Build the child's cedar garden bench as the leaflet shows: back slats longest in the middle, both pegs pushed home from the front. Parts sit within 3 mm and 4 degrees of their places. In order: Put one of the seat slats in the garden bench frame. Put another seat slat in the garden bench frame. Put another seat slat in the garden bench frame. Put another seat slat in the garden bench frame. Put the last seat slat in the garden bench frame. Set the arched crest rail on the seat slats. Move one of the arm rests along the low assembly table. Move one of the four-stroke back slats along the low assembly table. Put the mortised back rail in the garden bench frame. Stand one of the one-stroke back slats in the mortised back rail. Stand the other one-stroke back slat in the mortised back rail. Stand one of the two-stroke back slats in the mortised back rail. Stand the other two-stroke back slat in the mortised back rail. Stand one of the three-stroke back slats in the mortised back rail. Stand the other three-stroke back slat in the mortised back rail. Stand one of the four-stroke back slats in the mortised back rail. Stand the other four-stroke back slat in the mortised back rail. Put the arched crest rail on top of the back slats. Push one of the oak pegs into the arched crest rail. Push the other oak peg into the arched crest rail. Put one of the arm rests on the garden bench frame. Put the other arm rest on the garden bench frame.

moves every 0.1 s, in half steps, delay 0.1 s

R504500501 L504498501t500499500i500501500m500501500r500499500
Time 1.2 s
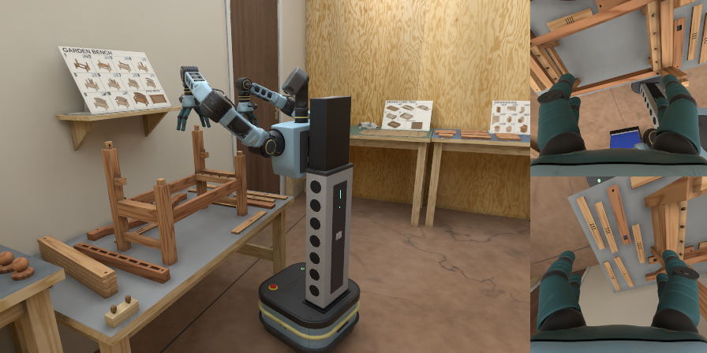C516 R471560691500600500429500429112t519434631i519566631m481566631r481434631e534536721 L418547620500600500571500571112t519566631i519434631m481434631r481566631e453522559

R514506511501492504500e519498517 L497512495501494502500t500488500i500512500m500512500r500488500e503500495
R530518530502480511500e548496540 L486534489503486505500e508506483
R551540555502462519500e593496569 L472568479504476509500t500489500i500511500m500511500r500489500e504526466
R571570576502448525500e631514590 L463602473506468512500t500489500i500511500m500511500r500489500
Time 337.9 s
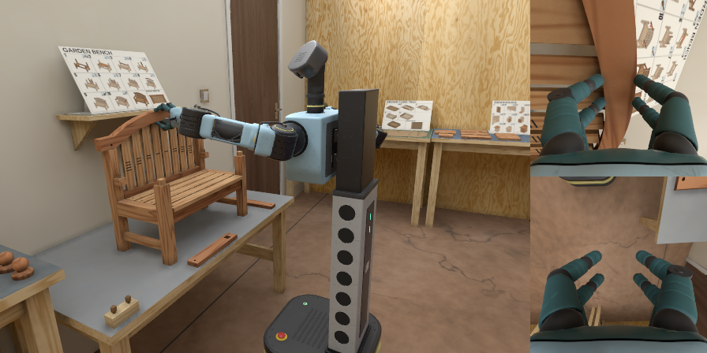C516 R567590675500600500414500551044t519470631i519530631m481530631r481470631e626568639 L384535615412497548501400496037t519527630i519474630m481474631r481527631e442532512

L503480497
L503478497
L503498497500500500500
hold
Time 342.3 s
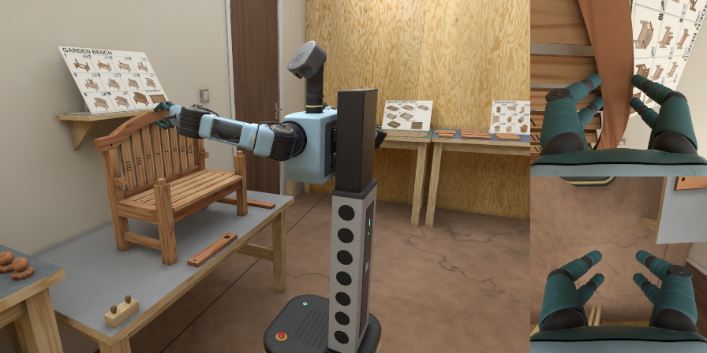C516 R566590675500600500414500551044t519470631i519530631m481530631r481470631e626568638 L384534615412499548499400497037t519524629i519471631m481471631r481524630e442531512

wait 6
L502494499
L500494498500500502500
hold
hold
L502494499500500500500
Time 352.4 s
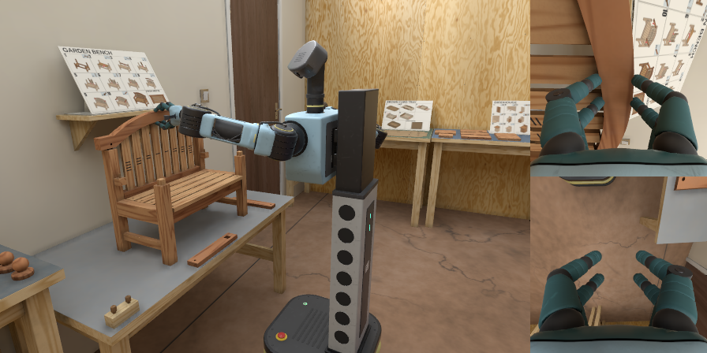C516 R567590675500600500414500551044t519470631i519530631m481530631r481470631e626568638 L384535615412503548498400501037t519524629i519471631m481472631r481525630e442531513

L500496500
L500496498499500498500
L500496498
L500498498498500500500
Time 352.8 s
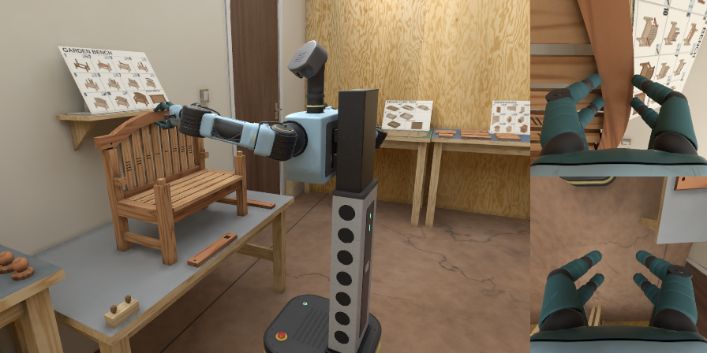C516 R567590675500600500414500551044t519470631i519530631m481530631r481470631e626568638 L383534616412504548497400503037t519524629i519471631m481472631r481525630e442531513

L502502500498500501500
L502506499
L502508499498500501500
L502510499498500501500
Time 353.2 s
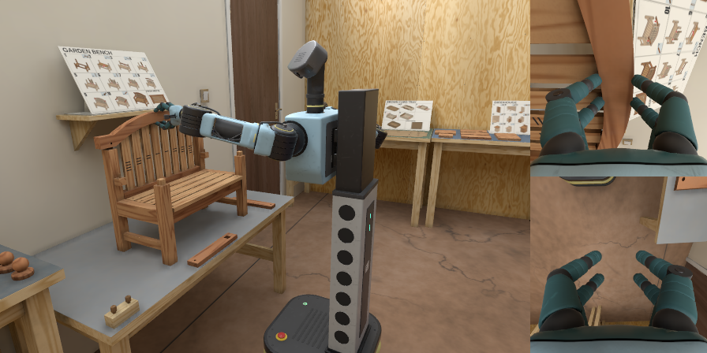C516 R567590675500600500414500551044t519470631i519530631m481530631r481470631e626568638 L383535616412505548497400504037t519524629i519471631m481472631r481525630e442531513

L502512499
L503512497500500502500
L501512496
L501508496
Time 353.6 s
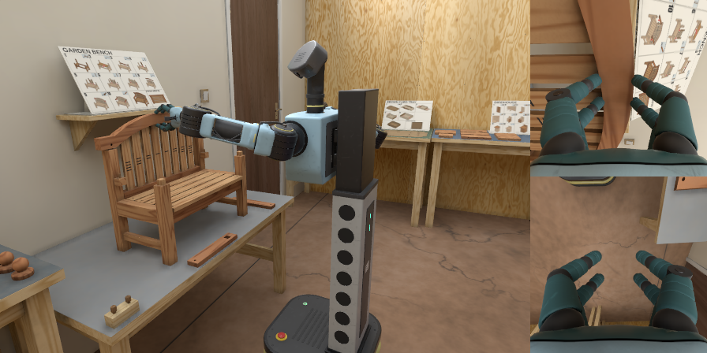C516 R567590675500600500414500551044t519470631i519530631m481530631r481470631e626568638 L384537616412505548497400505037t519524629i519471631m481472631r481525630e442531514

hold
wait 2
L500498498500500500500
hold
hold
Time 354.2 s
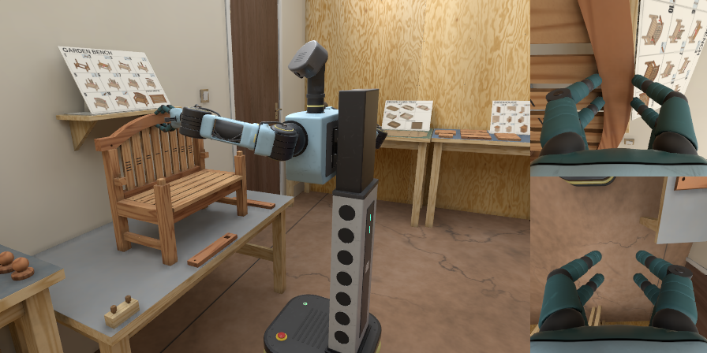C516 R567590675500600500414500551044t519470631i519530631m481530631r481470631e626568639 L384538616412504548498400504037t519524629i519471631m481472631r481525630e442532514

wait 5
Lt499473488i501548472m501548473r501457474
Lt500486496i501526492m501526492r500477492
Lt500501500i500499500m500499500r500501500
Lt500502500i500498500m500498500r500502500
Lt500503500i500496500m500496500r500503500
Li500498500m500498500r500502500
hold
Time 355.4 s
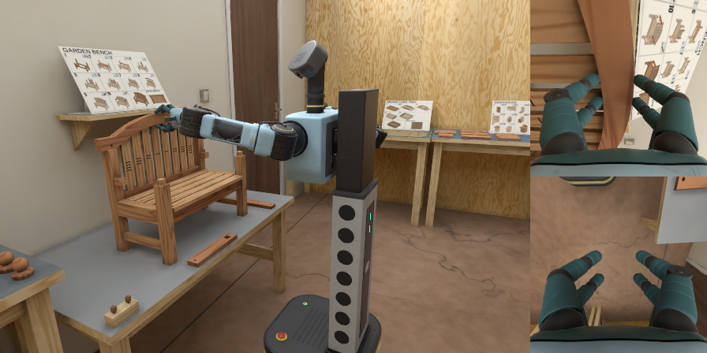C516 R567590675500600500414500551044t519470631i519530631m481530631r481470631e626568639 L384537616412504548498400504044t519527629i519467631m481468631r481528630e442532514

Lt500502500i500501500r500503500
Lt500503501
L513500489t500503501
L532502479r500502501
L552502463502498500500t500501501
L564502447506494501500t500501501
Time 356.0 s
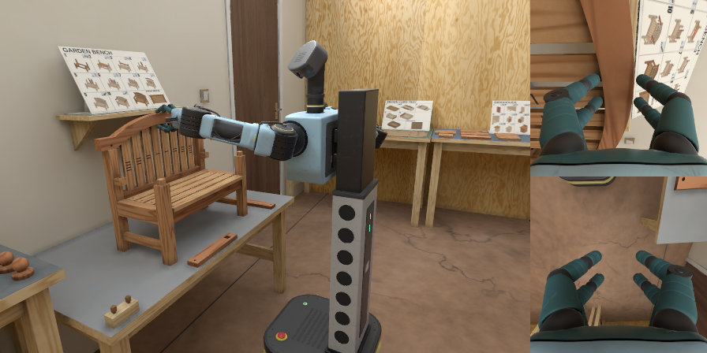C516 R567590675500600500414500551044t519470631i519530631m481530631r481470631e626568639 L386538615412504548498400505047t519531630i519468631m481468631r481531631e442532513

L550508427518484502500
L526518407534470504500t500501500
L492526393546460505500
L464532389556452507500e493542488
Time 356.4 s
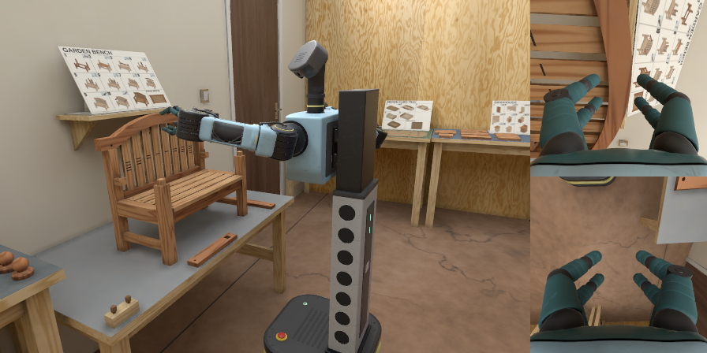C516 R567590675500600500414500551044t519470631i519530631m481530631r481470631e626568639 L393539604408499540499400494048t519532631i519468631m481468631r481532631e441533506

L445534391560448508500
L435536392560446508500
L433538390562446508500
L433538384562448508500
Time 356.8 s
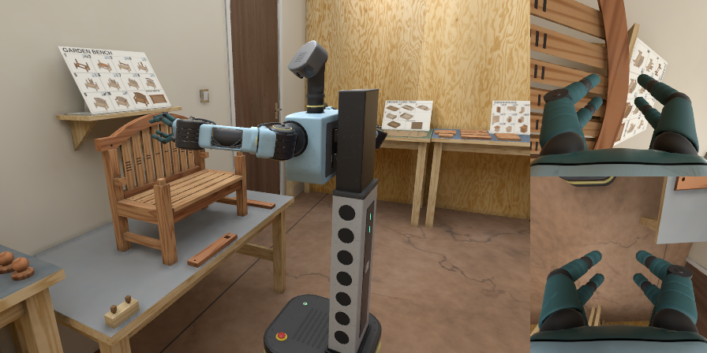C516 R567590675500600500414500551044t519470631i519530631m481530631r481470631e626568639 L384544587402488513507406465049t519532631i519468631m481468631r481532631e440540504

L434540376564448509500
L436540368566450509500
L439542363565452511500e500536484
Re500498502 L443544357565454511500
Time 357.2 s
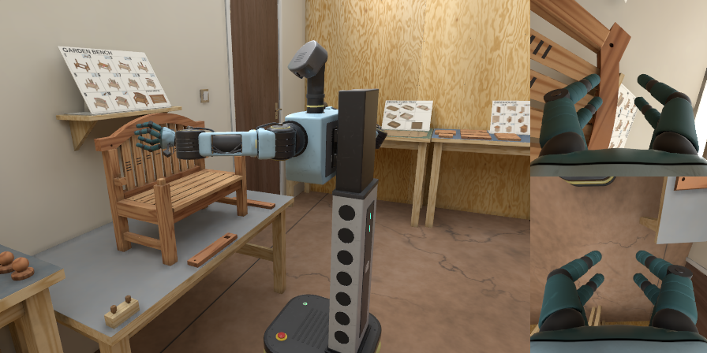C516 R567590675500600500414500551044t519470631i519530631m481530631r481470631e626568639 L374550568403485482523423440049t519532631i519468631m481468631r481532631e439547503

L444544352567454511500
L447544346567456511500
L451546341569458512500
L455548340569458514500
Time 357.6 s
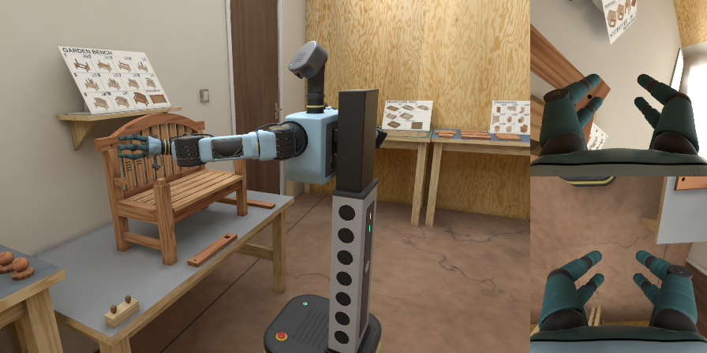C516 R567590675500600500414500551044t519470631i519530631m481530631r481470631e626568639 L365557545411490456542449425049t519532631i519468631m481468631r481532631e439552499

L461548339569458514500
L467550342567458513500
L476552349567458513500
L484554355567458513500
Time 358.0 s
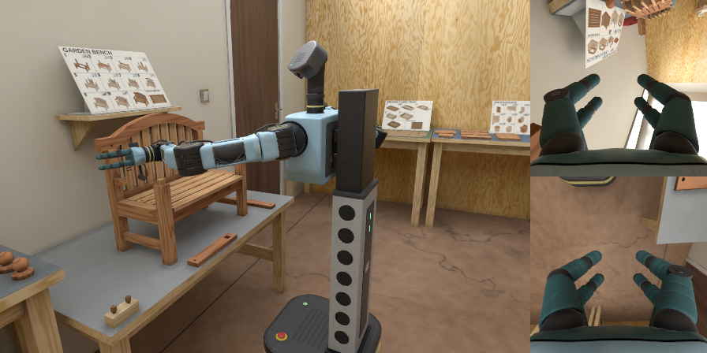C516 R567590675500600500414500551044t519470631i519530631m481530631r481470631e626568639 L359565521423504437562481424049t519532631i519468631m481468631r481532631e441556491

L495558363567456513500
L505560372565456511500e514508458
L515564380563454511500e516506458
L526566389563454511500e516504457
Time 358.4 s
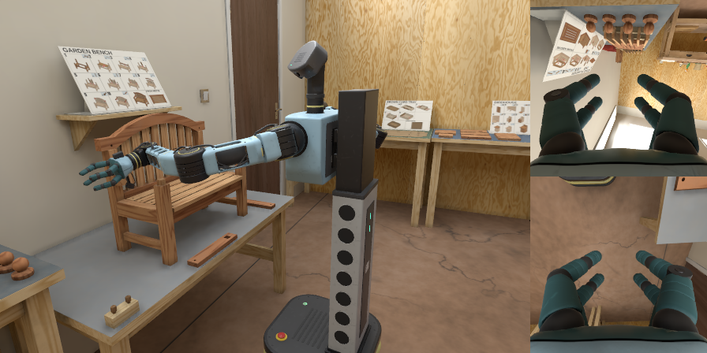C516 R567590675500600500414500551044t519470631i519530631m481530631r481470631e626568639 L358573502436522426576507436049t519532631i519468631m481468631r481532631e443559484

L536570398564452509500
L545572404564450509500
L552574409562448506500
L556574417560448506500
